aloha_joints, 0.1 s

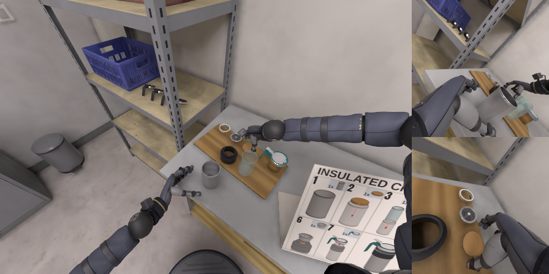R joints 92 46 -123 99 -137 44 -98, 589 -237 47, 0 0 -100, 100 0 0, 80, tips 15 -1 124, 24 94 126, 6 94 125, -10 40 66, -21 39 59. L joints -11 33 -36 115 -33 -7 135, 410 28 60, 25 -95 -19, -97 -26 0, 96, tips 15 9 124, 21 -103 125, 4 -103 125, -12 -104 122, -28 -102 103. Torso joints 757. Camera 129 -4 617, 67 -3 -74, -5 -100 0
[-0.195, 0.574, -0.636, 2.010, -0.576, -0.125, 2.360, 1.00, 0.015, 0.009, 0.124, 0.021, -0.103, 0.125, 0.004, -0.103, 0.125, -0.012, -0.104, 0.122, -0.028, -0.102, 0.103, 1.607, 0.808, -2.145, 1.723, -2.399, 0.760, -1.717, 0.83, 0.015, -0.001, 0.124, 0.024, 0.094, 0.126, 0.006, 0.094, 0.125, -0.010, 0.040, 0.066, -0.021, 0.039, 0.059, 0.757]

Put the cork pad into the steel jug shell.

[-0.188, 0.567, -0.643, 2.005, -0.576, -0.129, 2.357, 1.00, 0.015, 0.009, 0.123, 0.021, -0.102, 0.125, 0.004, -0.103, 0.125, -0.013, -0.104, 0.122, -0.028, -0.102, 0.103, 1.599, 0.807, -2.144, 1.719, -2.407, 0.758, -1.711, 0.84, 0.015, -0.001, 0.124, 0.024, 0.094, 0.126, 0.006, 0.095, 0.125, -0.010, 0.040, 0.066, -0.021, 0.039, 0.059, 0.757]
